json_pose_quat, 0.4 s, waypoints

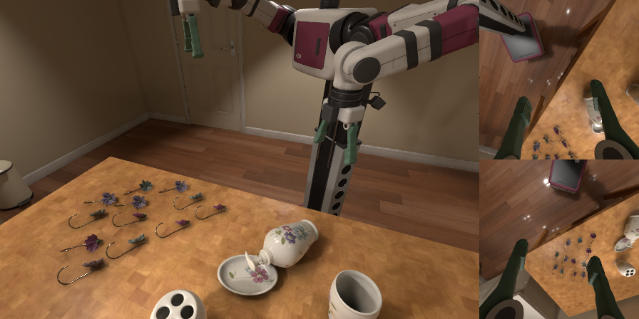R 526 32 399, 0 0 -100, 0 100 0, 100. L 265 360 188, 0 0 -100, 0 100 0, 100. Camera 662 744 500, -29 -78 -56, -93 37 -4
{"right": {"position": [0.526, 0.032, 0.399], "rotation": [0.000, 0.000, -1.000, 0.000], "gripper": 0.100}, "left": {"position": [0.265, 0.360, 0.188], "rotation": [0.000, 0.000, 1.000, 0.000], "gripper": 0.100}}

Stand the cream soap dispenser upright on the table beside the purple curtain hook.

{"right": {"position": [0.527, 0.032, 0.390]}, "left": {"position": [0.266, 0.360, 0.179]}}
